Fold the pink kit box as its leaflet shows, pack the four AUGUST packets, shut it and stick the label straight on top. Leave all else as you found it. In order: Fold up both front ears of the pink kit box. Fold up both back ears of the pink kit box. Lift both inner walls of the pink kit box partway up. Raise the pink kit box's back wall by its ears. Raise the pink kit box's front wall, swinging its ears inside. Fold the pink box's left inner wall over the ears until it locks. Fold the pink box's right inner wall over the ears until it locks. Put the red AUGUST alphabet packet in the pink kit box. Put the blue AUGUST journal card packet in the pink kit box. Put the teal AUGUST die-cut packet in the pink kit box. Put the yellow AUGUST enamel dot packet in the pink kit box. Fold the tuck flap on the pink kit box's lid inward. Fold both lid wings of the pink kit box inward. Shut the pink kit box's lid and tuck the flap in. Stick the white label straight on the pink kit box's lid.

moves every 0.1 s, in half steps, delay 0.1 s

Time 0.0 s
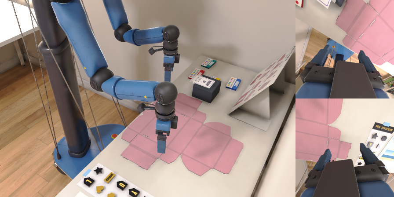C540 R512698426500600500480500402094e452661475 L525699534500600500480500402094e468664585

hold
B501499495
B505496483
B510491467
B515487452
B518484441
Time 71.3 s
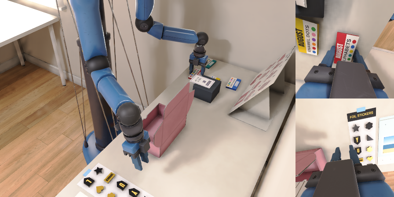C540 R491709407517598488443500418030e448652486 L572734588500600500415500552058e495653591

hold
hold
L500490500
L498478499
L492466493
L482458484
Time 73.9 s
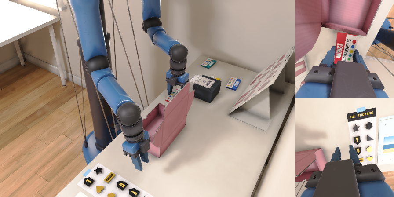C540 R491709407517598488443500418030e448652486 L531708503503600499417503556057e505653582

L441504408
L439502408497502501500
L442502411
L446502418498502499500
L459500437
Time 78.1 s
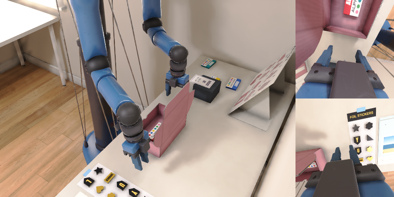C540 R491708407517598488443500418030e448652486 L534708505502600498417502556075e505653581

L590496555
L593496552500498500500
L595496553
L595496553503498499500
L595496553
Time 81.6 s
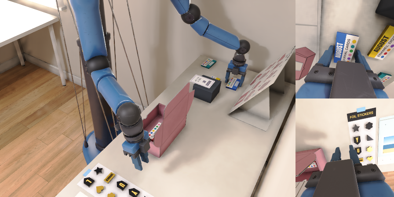C540 R491709407517598488443500418030e448652486 L621735565500600500414500551070e552638579

L500500500500500500485
hold
hold
hold
hold
hold
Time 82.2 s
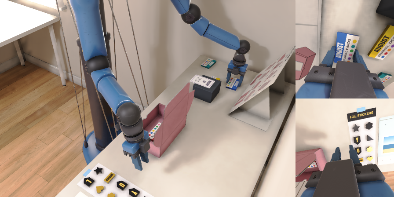C540 R491709407517598488443500418030e448652486 L621735565500600500414500551057e553637579

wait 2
L500490500
L497478501
L492466506
L481456513
L461456524
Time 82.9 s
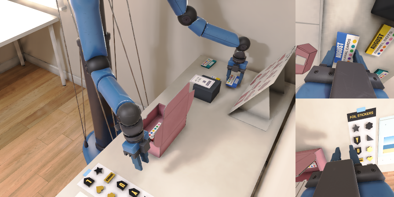C540 R491709407517598488443500418030e448652486 L620729565500600500414500551057e548640580

L447458528500502500500
L447448517
L454434500498502499500
L458430479
L458434462
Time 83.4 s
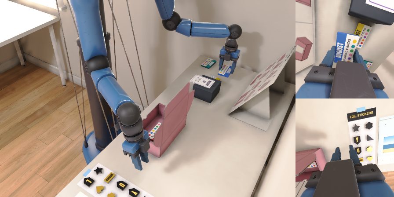C540 R491708407517598488443500418030e448652486 L607714569501600499414501552057e530649585

L445454447499502502500
L432478437
L421494431500502500500
L417500430
L417504430
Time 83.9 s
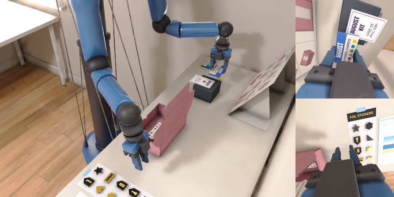C540 R491709407517598488443500418030e448652486 L590706553501600500415501553057e517652584

L417504430499502502500
L416504428
L416506428498502499500
L417504430
L415504429
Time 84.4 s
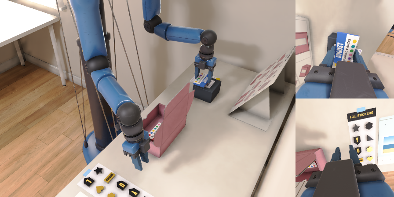C540 R491709407517598488443500418030e448652486 L567707534502600500416502554057e506653587

L416504428497502501500
L418504428
L418504428500502500500
L418506426
L421504423497502501500
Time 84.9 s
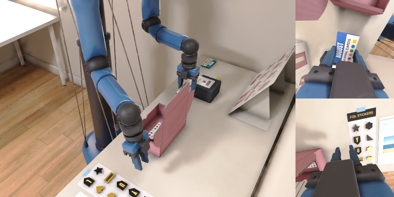C540 R491709407517598488443500418030e448652486 L544708516503600500417502555057e504654587

L425504418497502501500
L431504413
L436504409
L439504408498502499500
L439502408
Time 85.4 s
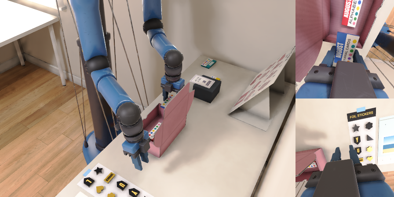C540 R491708407517598488443500418030e448652486 L525709493503600499417503556057e506652574

L440502410
L446502418
L459500437497502501500
L471500458
L486500479
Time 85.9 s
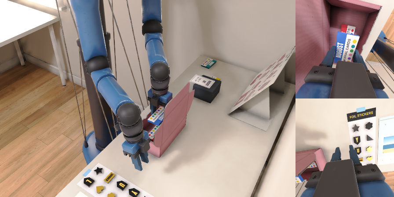C540 R491709407517598488443500418030e448652486 L511710472503600498418504557057e504646554

L495498494500500500500
hold
hold
hold
hold
L499518502
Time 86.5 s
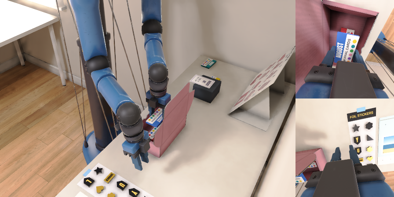C540 R491709407517598488443500418030e448652486 L509710471503600498418504557057e504645552

L499540502
L499562502
L500572500
L499566502
L500550500
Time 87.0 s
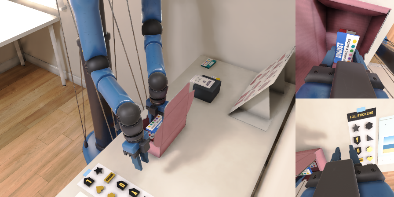C540 R491708407517598488443500418030e448652486 L509722471503600498418503557057e504644549

L500534500
L500518500500500500514
L500506500
hold
hold
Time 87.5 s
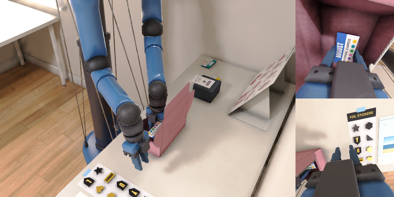C540 R491709407517598488443500418030e448652486 L509731471503600498418503557057e504642546

hold
hold
hold
hold
L500482500
L499458502
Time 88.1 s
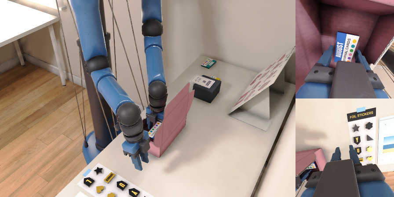C540 R491709407517598488443500418030e448652486 L509731471503600498418503557071e504642546

L501434503
L506418508500496500503
L517424526500484500500
L531444547500472500500
L546470569500460500500
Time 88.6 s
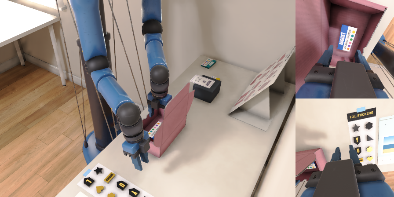C540 R491709407517598488443500418030e448652486 L512712475503600498414504551074e504646554

L557488585499452502500
L563496593499446502500
L563496595500446500500
L561496594500446500500
L559496594502446501500
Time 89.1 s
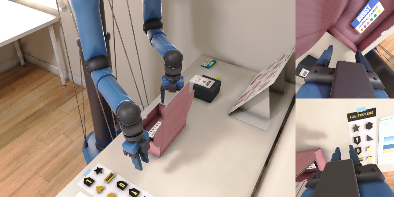C540 R491708407517598488443500418030e448652486 L528709498503600498400503506074e506652574

L556496595502446501500
L553498598501446498500
L551498600501446498500
L548498601500446500500
L548498601500446500500
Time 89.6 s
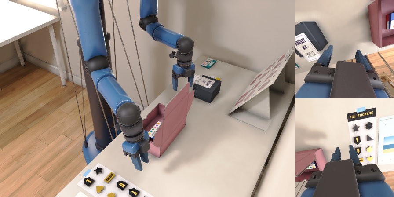C540 R491709407517598488443500418030e448652486 L543708525503600499410502456074e501654592

L549498599500446500500
L549496599502446501500
L549496599503446499500
L548498601501446498500
L550498602500446500500
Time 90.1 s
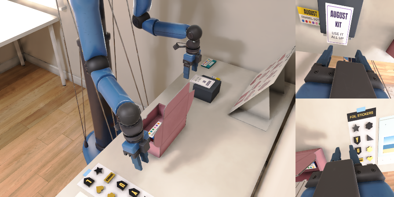C540 R491709407517598488443500418030e448652486 L556707552502600500443501418074e491653599

L551498600502446501500
L551498600502446501500
L550498602501446498500
L550498602501446498500
L551498600502446501500
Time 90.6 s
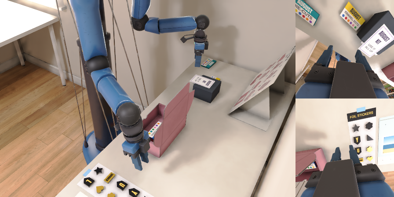C540 R491709407517598488443500418030e448652486 L569706579502600500491500400074e489653593

L549502597502446501500
L545520590502448501500
L543538576502448501500
L541556563500446500500
L542566555500446500500
